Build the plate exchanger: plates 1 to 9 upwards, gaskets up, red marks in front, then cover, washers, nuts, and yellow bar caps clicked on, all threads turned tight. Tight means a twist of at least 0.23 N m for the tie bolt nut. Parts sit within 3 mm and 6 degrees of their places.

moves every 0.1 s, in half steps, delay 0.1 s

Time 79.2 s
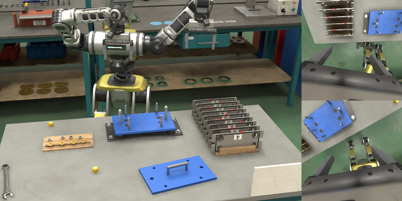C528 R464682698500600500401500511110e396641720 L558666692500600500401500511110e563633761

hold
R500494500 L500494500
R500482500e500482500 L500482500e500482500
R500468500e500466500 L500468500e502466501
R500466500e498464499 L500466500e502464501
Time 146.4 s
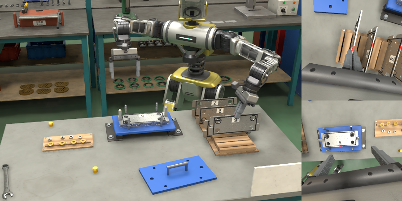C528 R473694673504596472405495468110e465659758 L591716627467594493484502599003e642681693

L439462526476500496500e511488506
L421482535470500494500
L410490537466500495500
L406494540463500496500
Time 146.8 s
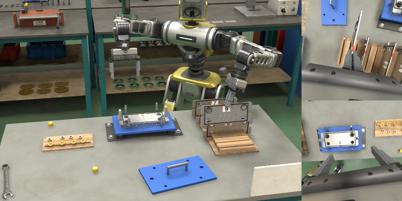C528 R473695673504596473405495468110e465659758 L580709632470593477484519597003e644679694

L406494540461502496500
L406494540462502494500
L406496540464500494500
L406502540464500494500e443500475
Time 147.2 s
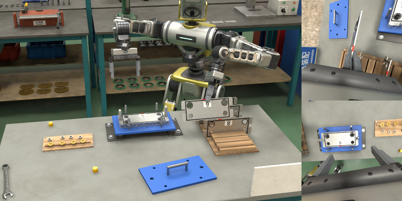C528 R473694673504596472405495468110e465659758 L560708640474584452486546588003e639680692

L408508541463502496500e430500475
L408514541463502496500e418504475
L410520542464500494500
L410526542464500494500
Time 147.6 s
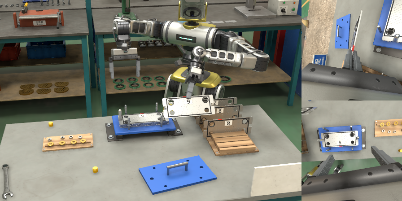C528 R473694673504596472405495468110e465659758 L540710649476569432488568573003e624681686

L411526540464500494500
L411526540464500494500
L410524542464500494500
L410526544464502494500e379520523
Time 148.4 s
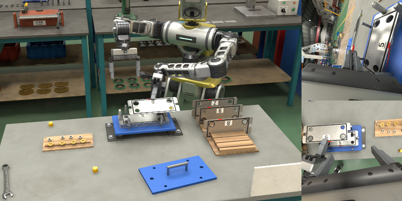C528 R473695673504596473405495469110e465659758 L501721667480527406495596528003e577690691

L461512521484500497500
L478504509492502499500
hold
L499500502498500499500
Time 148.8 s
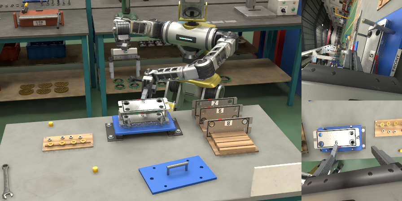C528 R473694673504596472405495468110e465659758 L492723671481515403497599515003e566694697

hold
hold
L500504500
L500510500498500499500
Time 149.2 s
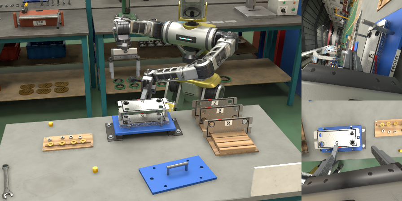C528 R473694673504596472405495468110e465659758 L492723671481514403497599515003e566694697

L500518500
L500526500498498499500
L500534500
L500540500
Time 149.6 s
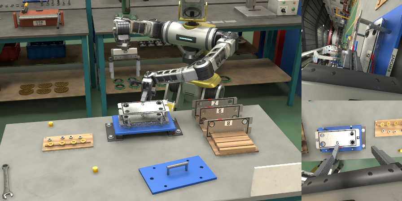C528 R473694673504596472405495468110e465659758 L492727671481513403498599514003e565696698

L500542500e497516509
L500536500
L500524500
L500516500501500498510
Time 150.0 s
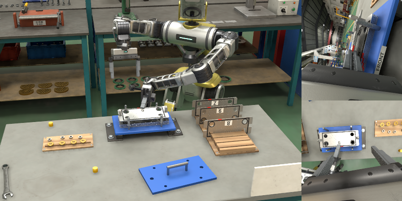C528 R473694673504596472405495468110e465659758 L492736671482513403498599514003e564701701

L500506500500500500506
L500500500500500500500
hold
hold
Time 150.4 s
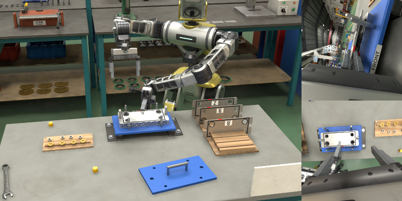C528 R473694673504596472405495468110e465659758 L492738671482514403498599514009e564702701

L501500504
L499498508
L497498516
L497494520
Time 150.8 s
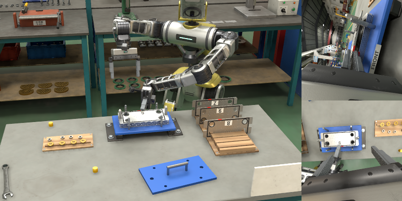C528 R473694673504596472405495468110e465659758 L492737672482514403498599514009e563702701

L500480525
L506460525500500500515
L516442522502500501500
L528436516506500500500
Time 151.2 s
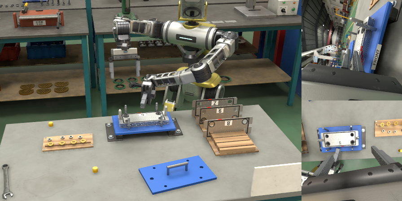C528 R473694673504596472405495468110e465659758 L492732678481514403498599515022e563700701

L544442508514500503500e537460466
L558456503522500503500
L573476497530498506500
L582492494536498506500
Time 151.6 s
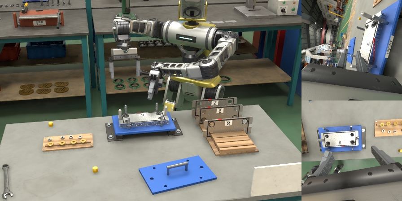C528 R473694673504596472405495468110e465659758 L502720679481526405496596527024e571693694

L587498493538500506500
L586500495538500506500
L586500495538498506500e600494478
L586498495540498505500e604492486
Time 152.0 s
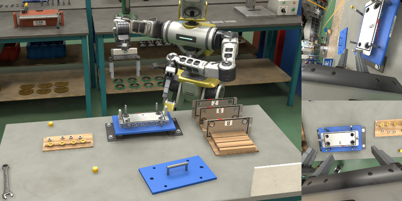C528 R473694673504596472405495468110e465659758 L521720678479550416492585552024e591693687

L585498497540500505500
L585500499538500506500
L585502505538500506500
L584506513538500506500
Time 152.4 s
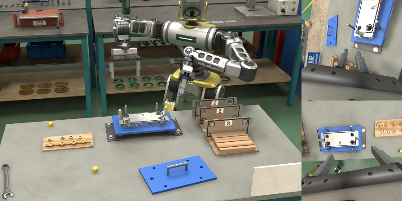C528 R473694673504596472405495468110e465659758 L539719678476571433488566574024e614692685

L581510523539500504500
L580514531539498504500
L579514535539500504500
L580516537540500507500
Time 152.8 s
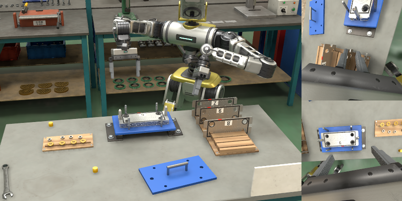C528 R473694673504596472405495468110e465659758 L557722684473585456486542590024e638690692

L580516537540500507500
L578514539538500506500
L569510534534500505500
L559508530530500504500
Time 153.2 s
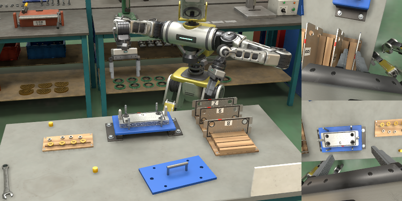C528 R473694673504596472405495468110e465659758 L575725692468593483485512598024e663683711

L544506521522500503500
L527504513514500503500
L513502506506500500500
hold
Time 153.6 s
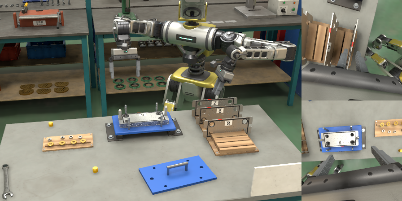C528 R473694673504596472405495468110e465659758 L581725696466594494485501599024e669680719

hold
hold
L500510500
L500522500
L500536500
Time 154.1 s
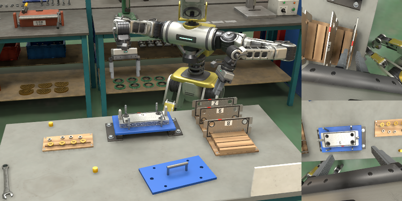C528 R473694673504596472405495468110e465659758 L581726696466594494485501599024e669680719

L500542500
L500536500
L500526500
L500514500
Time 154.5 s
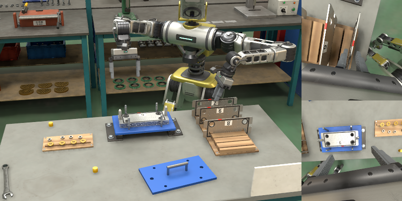C528 R473694673504596472405495468110e465659758 L581734696466594494485501599024e669680719

hold
hold
L500500500503500499476
hold
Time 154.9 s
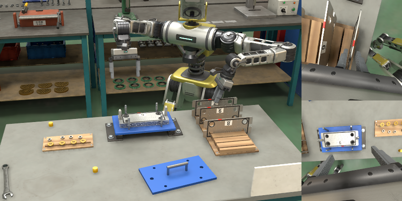C528 R473694673504596472405495468110e465659758 L581736696466594494485500599024e669681719

L500500500500500500500
hold
hold
L500494500
